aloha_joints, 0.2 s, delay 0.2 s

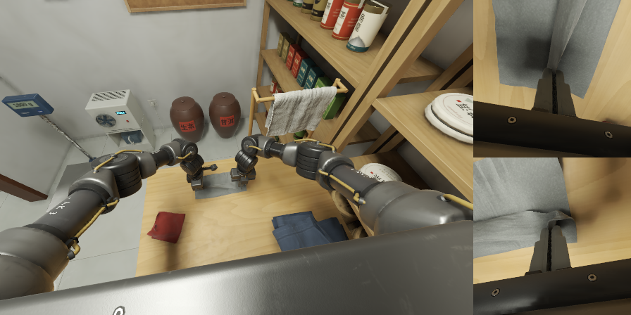R joints 54 8 -83 53 -64 -23 125, 516 -90 832, -2 10 -99, 1 -99 -10, 2. L joints 59 5 -97 49 -63 -17 41, 532 110 831, 0 0 -100, -100 0 0, 3. Torso joints 938. Base. Head -9 54. Camera 122 -10 1624, 58 -9 -81, -15 -99 0
[1.035, 0.088, -1.687, 0.852, -1.093, -0.293, 0.723, 0.02, 0.936, 0.144, -1.450, 0.927, -1.122, -0.401, 2.177, 0.02, 0.938, 0.000, 0.000, 0.000, -0.149, 0.949]

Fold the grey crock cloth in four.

[1.034, 0.087, -1.688, 0.851, -1.092, -0.293, 0.723, 0.07, 0.935, 0.145, -1.450, 0.924, -1.120, -0.398, 2.173, 0.16, 0.938, 0.000, 0.000, 0.000, -0.151, 0.949]
